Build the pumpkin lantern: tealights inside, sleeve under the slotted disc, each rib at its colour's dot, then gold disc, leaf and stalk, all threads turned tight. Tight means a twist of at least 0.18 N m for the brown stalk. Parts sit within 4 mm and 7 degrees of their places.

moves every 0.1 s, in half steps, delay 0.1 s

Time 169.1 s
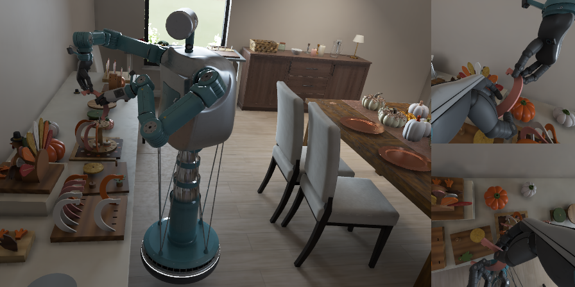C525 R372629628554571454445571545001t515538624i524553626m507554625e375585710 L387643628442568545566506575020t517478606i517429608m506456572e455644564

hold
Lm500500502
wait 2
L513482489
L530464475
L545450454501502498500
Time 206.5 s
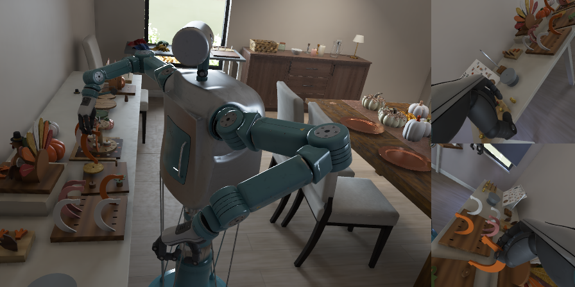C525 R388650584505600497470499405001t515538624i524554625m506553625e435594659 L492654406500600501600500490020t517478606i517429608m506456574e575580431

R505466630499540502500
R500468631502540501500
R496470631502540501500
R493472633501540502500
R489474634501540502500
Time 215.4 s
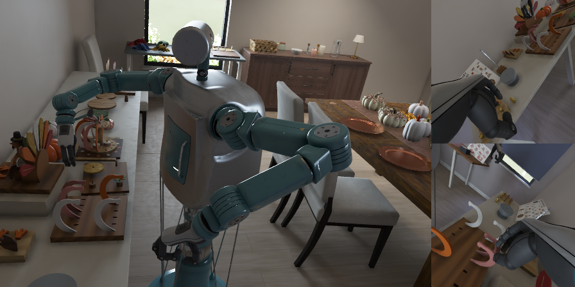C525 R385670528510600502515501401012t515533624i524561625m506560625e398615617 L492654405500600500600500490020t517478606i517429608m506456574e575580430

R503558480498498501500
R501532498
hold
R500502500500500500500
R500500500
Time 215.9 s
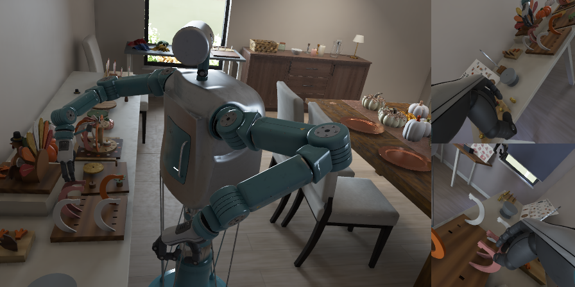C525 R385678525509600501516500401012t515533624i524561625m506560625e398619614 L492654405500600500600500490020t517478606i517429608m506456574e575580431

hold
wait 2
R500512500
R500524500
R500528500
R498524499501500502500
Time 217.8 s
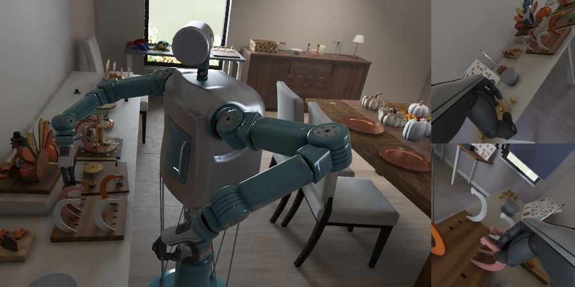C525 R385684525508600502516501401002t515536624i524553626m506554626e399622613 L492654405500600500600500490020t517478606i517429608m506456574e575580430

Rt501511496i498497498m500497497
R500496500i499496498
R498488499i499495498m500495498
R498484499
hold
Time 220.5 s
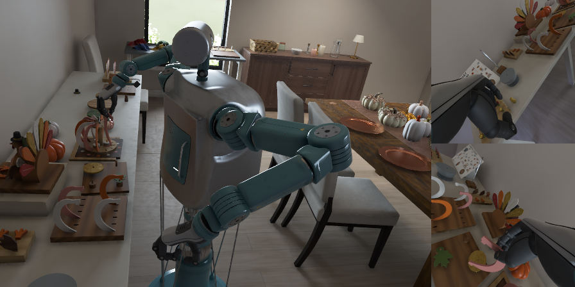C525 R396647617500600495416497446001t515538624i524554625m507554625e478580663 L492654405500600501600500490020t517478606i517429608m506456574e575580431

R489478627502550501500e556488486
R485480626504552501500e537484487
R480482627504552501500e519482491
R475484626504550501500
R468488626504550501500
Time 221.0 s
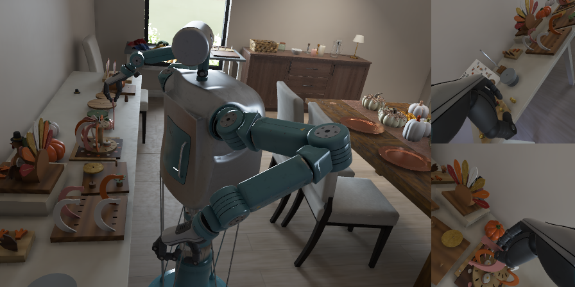C525 R392642650498600497401497489001t515538624i524554625m507554625e487577660 L492654405500600501600500490020t517478606i517429608m506456574e575580431

R463492623504550501500
R457500621504548501500
R454510618504544501500
R452528609504536501500
R452548593502526501500
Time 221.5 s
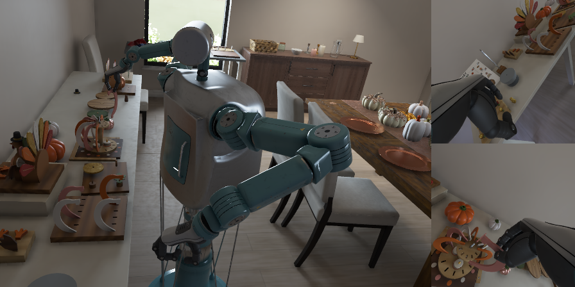C525 R382643682497600500404497529001t515538624i524554625m507554625e475576662 L492654405500600501600500490020t517478606i517429608m506456574e575580431

R464576557502514501500
R476598520502506501500
R485614494
R490616483
R494596482
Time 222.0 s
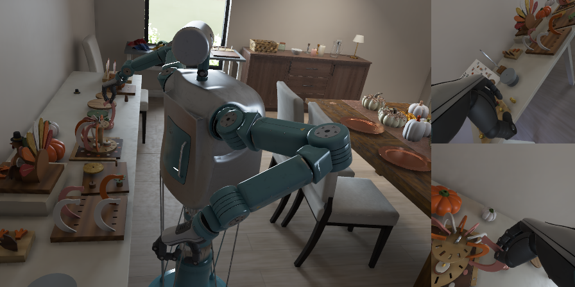C525 R376668688497600501407497535001t515538624i524554625m507554625e460584664 L492654405500600501600500490020t517478606i517429608m506456574e575580431

R497568487
R498540493
R499518498
R500506500
Rt502509497i499497499
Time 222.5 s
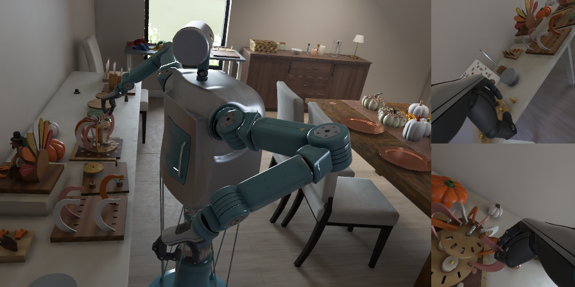C525 R376678686497600501406497535001t515538624i524554625m507554625e456587664 L492654405500600500600500490020t517478606i517429608m506456574e575580431

hold
hold
hold
R501504496504502499500
R502504492508504500500
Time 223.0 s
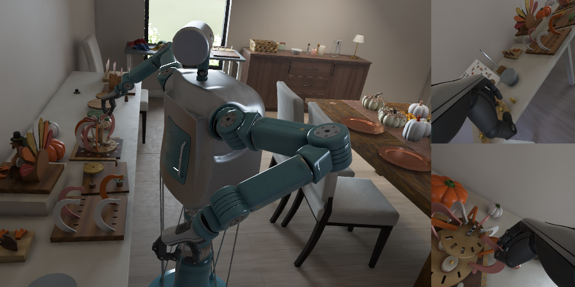C525 R376678686497600502407497535001t516538624i524555625m507554625e456587664 L492654405500600500600500490020t517478606i517429608m506456574e575580431

R502504494508504502500e512512503
R501504498
R498510499
R498512499
R500508500
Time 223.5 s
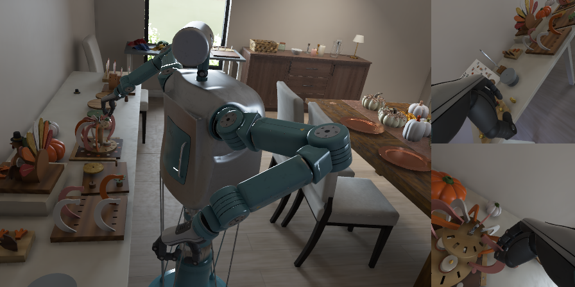C525 R375680685496600506407494537001t516539624i524555626m507554625e457590665 L492654405500600500600500490020t517478606i517429608m506456574e575580431

hold
hold
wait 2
R501496502498498499500
R501488502498496499500
R499488504499494502500
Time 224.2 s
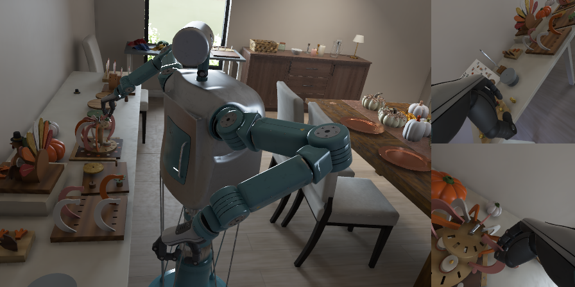C525 R376680685496600505407495536001t516539624i524555626m507554625e456588664 L492654405500600500600500490020t517478606i517429608m506456574e575580431

R499494504499492502500
R501498504499492502500
R499500504499492502500
hold
hold
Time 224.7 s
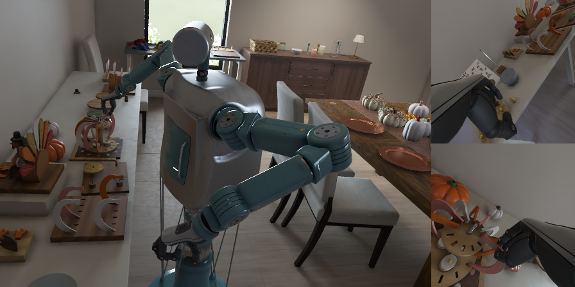C525 R376678686494600504405493530001t516539624i524555626m507554625e453585663 L492654406500600500600500490020t517478606i517429608m506456574e575580431

hold
Rt500508498
hold
hold
hold
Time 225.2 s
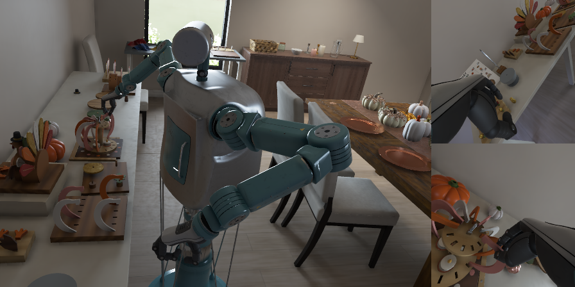C525 R375678686494600504405493530001t516538624i524555626m507554625e454585663 L492654405500600500600500490020t517478606i517429608m506456574e575580431

R503502497499500502500
R503506495501502502500
R501510496501502502500
R501514498
hold
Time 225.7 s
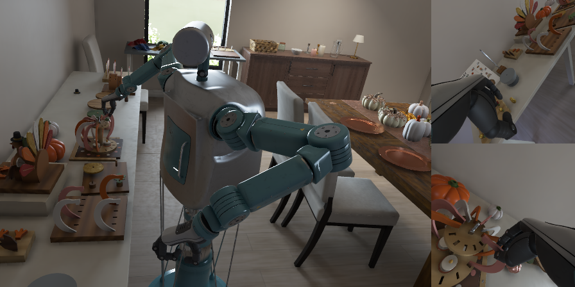C525 R376680686493600505405492531001t515539624i524555626m507554625e457589665 L492654406500600500600500490020t517478606i517429608m506456574e575580431

hold
hold
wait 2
R499494502
R499488502499500498500
R499488504499498498500
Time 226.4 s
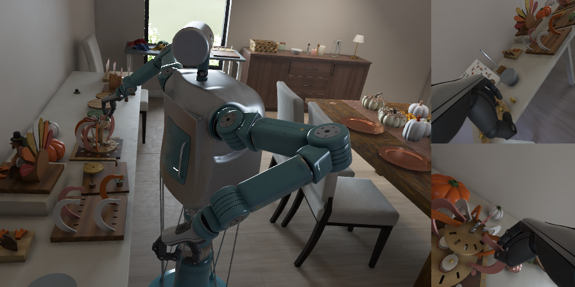C525 R376679686493600504405492531001t515538624i524555626m507554625e456588664 L492654406500600500600500490020t517478606i517429608m506456574e575580431

R497494505499498496500
Re475480491
Re490496497
hold
hold
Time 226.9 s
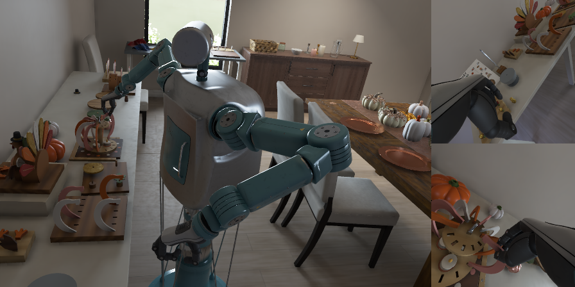C525 R376679686495600504405494530001t515538624i524555626m507554625e452584663 L492654406500600500600500490020t517478606i517429608m506456574e575580431

hold
hold
hold
R503502497
R502504492503502503500
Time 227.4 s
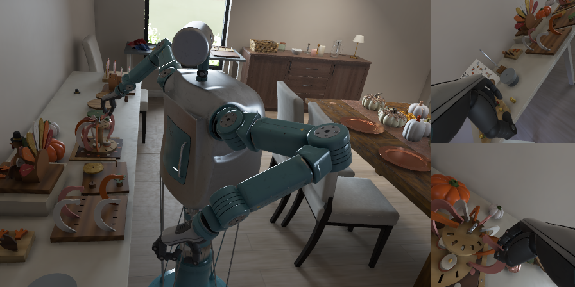C525 R376679686495600504405494530001t515538624i524555626m507554625e453584663 L492654405500600500600500490020t517478606i517429608m506456574e575580431

R500504494
R499506496
R500510500
R500512500
hold
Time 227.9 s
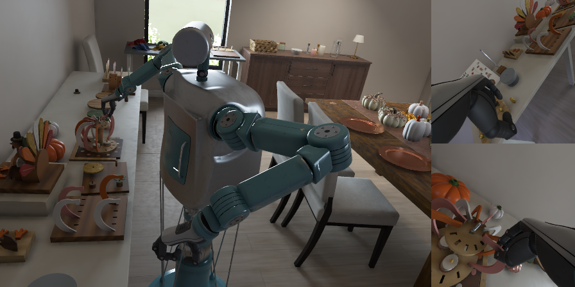C525 R376681685494600505405493531001t515538624i524555626m507554625e457590665 L492654405500600500600500490020t517478606i517429608m506456574e575580431

R500502500
hold
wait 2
R500502500
R502504501
R500508500
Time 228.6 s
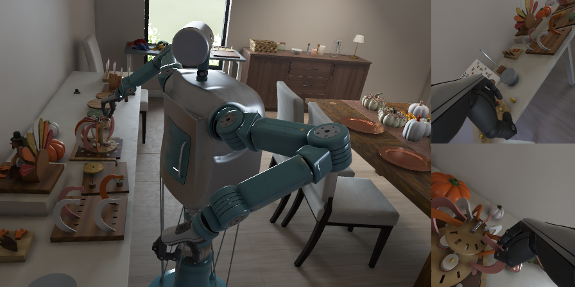C525 R376681685494600505405493531001t515538624i524555626m507554625e457590665 L492654405500600500600500490020t517478606i517429608m506456574e575580431

R500510500
R500512500
R500510500
R500506500
hold
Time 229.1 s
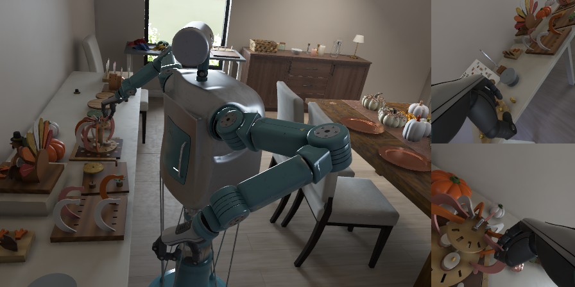C525 R376684685494600505405493531001t515538624i524555626m507554625e456592665 L492654406500600500600500490020t517478606i517429608m506456574e575580431

hold
hold
hold
Re508510502
hold
Re514520504
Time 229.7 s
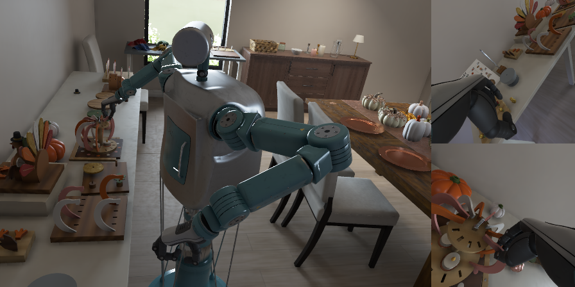C525 R376684685494600505405493531001t515538624i524555626m507554625e458593665 L492654405500600500600500490020t517478606i517429608m506456574e575580431

Rt500505498i500497499m499497499
R500500500t500501500i500499500m500499500
Rt500499500i500501500m500501500
R500498500t500499500i500502500m500502500
R500498500t500498500i500503500m500503500
R500496500t500498500i500503500m500503500
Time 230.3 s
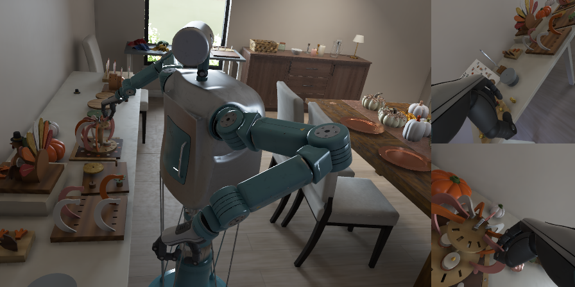C525 R376684685494600505405493531004t515537624i524556626m506556625e459595665 L492654405500600500600500490020t517478606i517429608m506456574e575580431

R501490498t500497500i500504500m500504500
R501470496m500504500
R503454480500496500500
R515448446498484499500t500499500
R522452419498470499500e538464498
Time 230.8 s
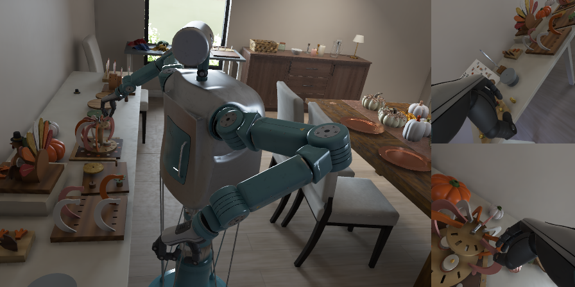C525 R376677682494600505404493529012t515534624i524561626m506561625e463589665 L492654406500600500600500490020t517478606i517429608m506456574e575580431

R526466412496458499500e524454494
R525476414496452499500e508454492
R523482413497448497500e519484497
R525484399497438497500
R529484386495428497500
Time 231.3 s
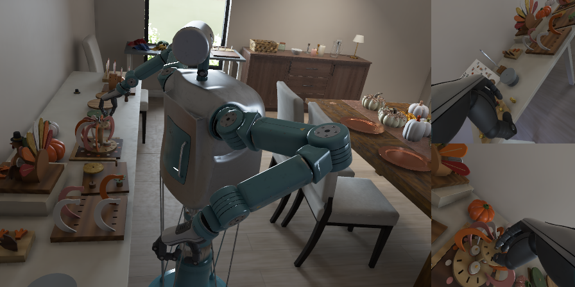C525 R383668657495600500402495483013t515533624i524561626m506561625e470584664 L492654405500600501600500490020t517478606i517429608m506456574e575580431

R533484376495424497500
R534486373495420495500
R533488370496420493500
R533490370496420493500
R533492370498420493500
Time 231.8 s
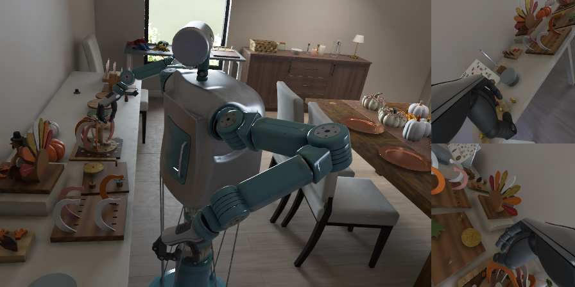C525 R391665627500600495430497429013t515533624i524561626m506561625e469594666 L492654405500600500600500490020t517478606i517429608m506456574e575580431

R533494370500420494500
R533496368500420494500
R533496368500424494500
R535496371502430494500
R537498371501442496500
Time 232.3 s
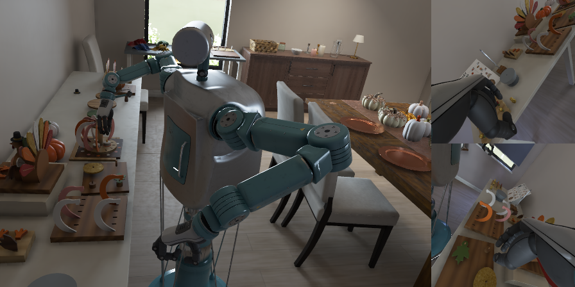C525 R399663593508600499493499400013t515533624i524561626m506561625e443597662 L492654406500600500600500490020t517478606i517429608m506456574e575580431

R535500371501464498500
R534502373501484498500
R536502373
R537502371
R535504371e408510411
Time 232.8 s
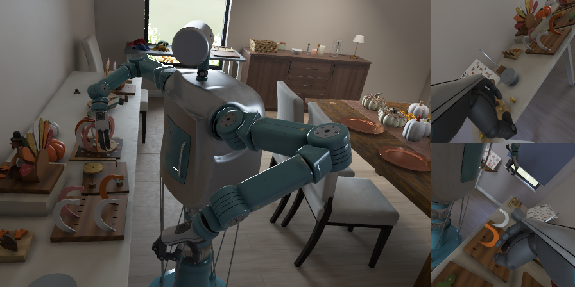C525 R408664560510599503517501401013t515533624i524561626m506561625e416602646 L492654406500600500600500490020t517478606i517429608m506456574e575580431

R535508371
R534510373498500501500
R534512373
R532516372
R532522374
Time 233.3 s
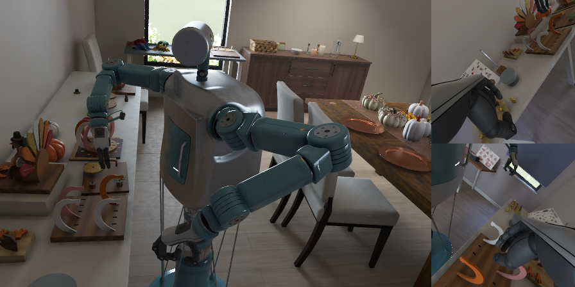C525 R417666526510600502517500401013t515533624i524561626m506561625e396606615 L492654406500600500600500490020t517478606i517429608m506456574e575580431

R532532382e475524369
R527542400
R515546436
R503546472
R496530493
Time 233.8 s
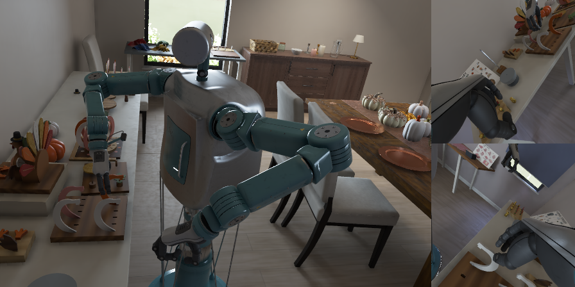C525 R423676502510600502517500401013t515533624i524561626m506561625e392613592 L492654405500600500600500490020t517478606i517429608m506456574e575580431

R498512499
hold
hold
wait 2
R500502500
R498512499
